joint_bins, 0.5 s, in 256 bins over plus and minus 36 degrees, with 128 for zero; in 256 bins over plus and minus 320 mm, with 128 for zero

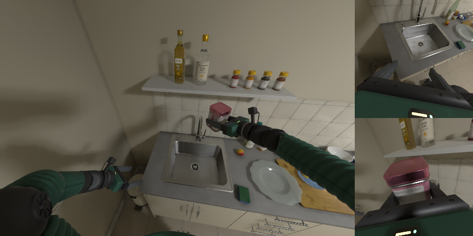R joints 78 19 79 109 73 30 77, 609 -109 559, 74 61 -30, 63 -77 -1, 73. L joints 27 6 -17 141 64 47 50, 390 283 298, 52 -37 -77, -57 -82 1, 100. Torso joints 842. Base. Head 8 38. Camera 119 12 932, 78 11 -62, 14 -99 0

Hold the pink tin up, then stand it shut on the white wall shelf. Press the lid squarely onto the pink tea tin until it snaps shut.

129 129 130 128 127 127 128 147 129 128 129 128 128 128 127 231 146 128 128 128 128 128
